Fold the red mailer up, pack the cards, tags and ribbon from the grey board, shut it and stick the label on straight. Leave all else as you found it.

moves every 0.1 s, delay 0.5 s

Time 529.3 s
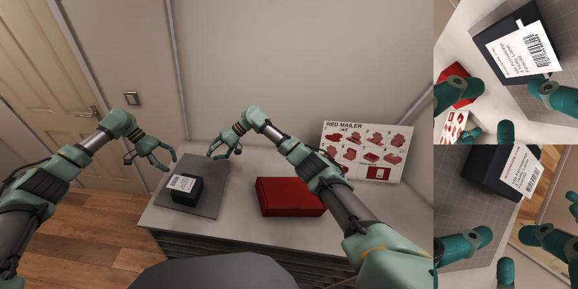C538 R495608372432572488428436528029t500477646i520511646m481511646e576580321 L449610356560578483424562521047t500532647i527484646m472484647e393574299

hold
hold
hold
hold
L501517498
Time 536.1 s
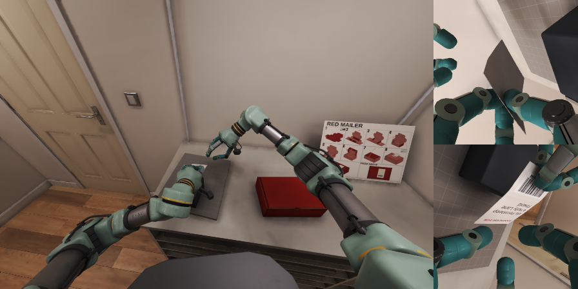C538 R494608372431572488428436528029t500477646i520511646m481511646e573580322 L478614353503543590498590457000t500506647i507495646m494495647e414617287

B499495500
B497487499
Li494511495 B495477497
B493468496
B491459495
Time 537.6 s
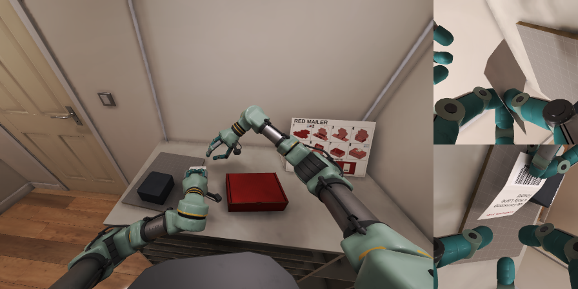C538 R494608372431572488428436528029t500477646i520511646m481511646e574580322 L479615350493538592503592462000t500506647i507495646m494495646e422623284

B489449494
B490455495
B492463496
B494472497
B496482497
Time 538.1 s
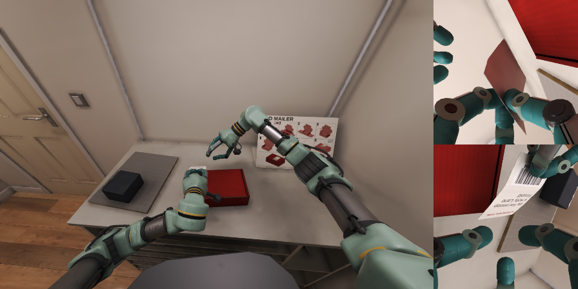C538 R493608372431572488429436528029t500477646i520511646m481511646e572580322 L479615351492538592503592462000t500506647i507495646m494495646e421623284

B498491498
hold
hold
hold
hold
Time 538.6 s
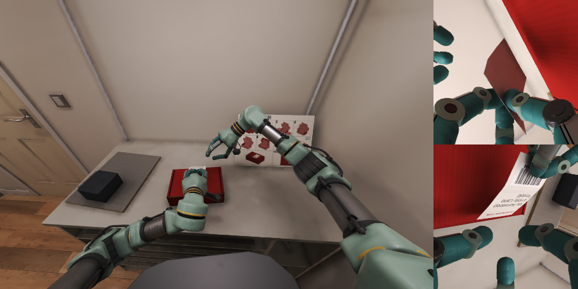C538 R493608372431571488429436528029t500477646i520511646m481511646e571580322 L478615351492538592502592462000t500506647i507495646m494495646e419622284

hold
hold
hold
hold
hold
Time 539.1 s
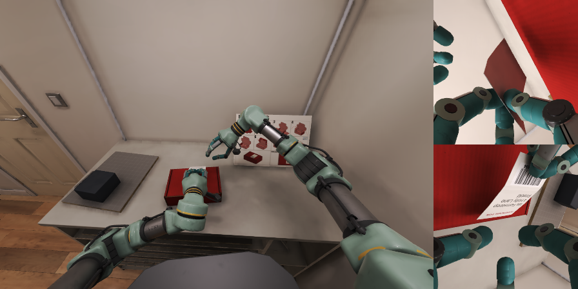C538 R493608372431572488428436528029t500477646i520511646m481511646e574580322 L479615351493538592503592462000t500506647i507495646m494495646e422622284

R491505500 L496509500
R484512502 L494519502501501500500
R477518503500501500500 L493523502
R474520504 L494521502500501499500
R473520505 L497518499495501499500e492497499
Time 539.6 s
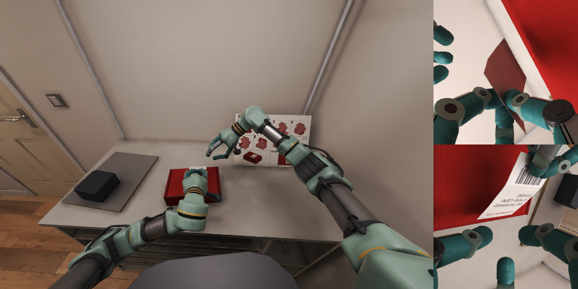C538 R494608372431572488429436528029t500477646i520511646m481511646e573580322 L479615351492538592503592462000t500506647i507495646m494495646e421623284

R473520505 L499517497490501499500e499499500
R474521504501501499500 L501517496486500499500e504501501
R474521504 L501516496484500499500
R473521504 L501516496483500499500
R475519504 L500515497484500499500
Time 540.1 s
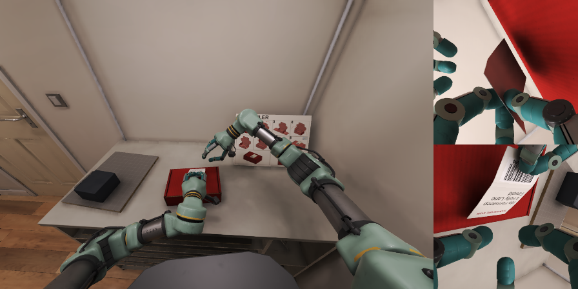C538 R488613374431572489429436528029t500477646i520511646m481511646e567582322 L477621351493538592503593462000t500506647i507495646m494495646e417622283

R481513502 L500511497488500499500
R490507500
hold
hold
hold
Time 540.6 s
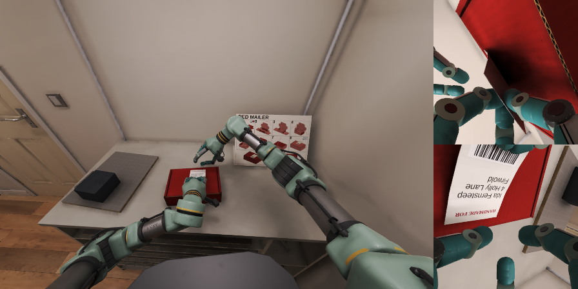C538 R477622376432572489428436529029t500477646i520511646m481511646e556585323 L477629351494553585504585447000t500506647i507495646m494495646e418623282

hold
R502502487500501500500 L500498500t500491495i497506497m503506497
R503505476 L500496501t500499500i499500500m501500500
R504510468500501501500 L500495502t500502500i501499500m499499500
R504512469 L501494502t500503500i503499500m497499500
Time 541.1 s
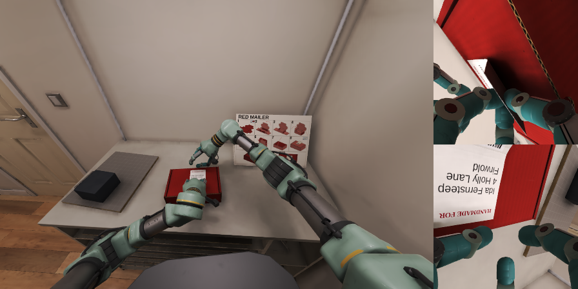C538 R472626377432572490428436529029t500477646i520511646m481511646e550585323 L477632350495562579504579438000t500506647i507495646m494495646e420624282

R503514476 L501495502t500504499i504499499m496499499
R501515483 L500496502t500510499i507497500m493497500
R500514490 Lt500511499
R500510494 Lt500509499i504498501
R501507497 Lt500505499
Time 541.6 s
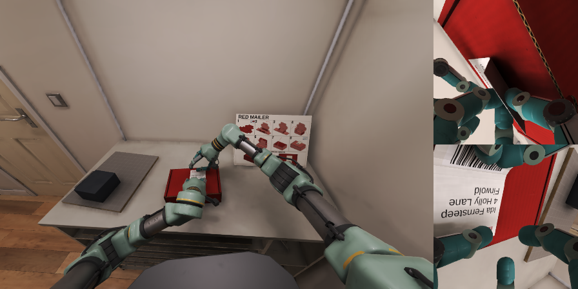C538 R473628371431572491429436529029t500477646i520511646m481511646e556590321 L477632350495562578504579438002t500508648i508494647m493494647e420624282

R500505498t500495502 Lm499500500
Rt500493503 Lt500500499
Rt500491504 Lt500498500
Rt500490504 L500498497t500497500
Rt500489504 L500498495t500496500
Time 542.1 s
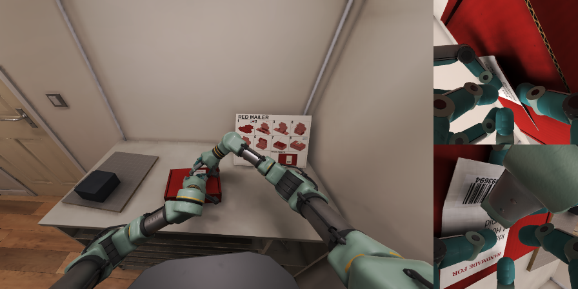C538 R474633366431571491430435529026t500482644i520511646m481511646e561596318 L477631352495562579504579438019t500520647i514491646m486491647e420623283

Rt500488504 L501499493
Rt500487504 L501498491t500496499
R500503498t500487505 L501498491t500496499
Rt500486505 Lt500495499
Rt500486505 Lt500496498
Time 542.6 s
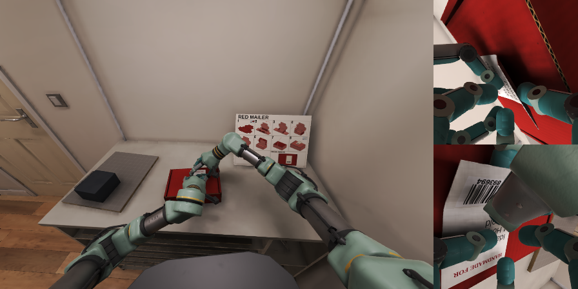C538 R474633366431572491429436529026t500482645i520511646m481511646e560596318 L477631352495562579504579439020t500520647i515491647m486491647e420623283

Rt500486505 Lt500496498
Rt500485505
hold
R501502499t500484504 L500497500e498496505
R501496499t500484504 L500497504e497493507
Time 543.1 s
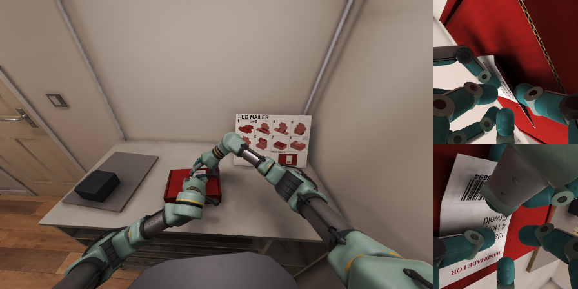C538 R473633366431571490430435529027t500480645i520511646m481511646e561596318 L477631350495562579504579439018t500517647i515491647m486491647e421624282

R501495498t500483504 L500497507
R502498497t500484504 L500498508
R502504496 Lt500501500
R502511496t500490503 L500501503t500503501
R502513497t500491503 Lt500505502
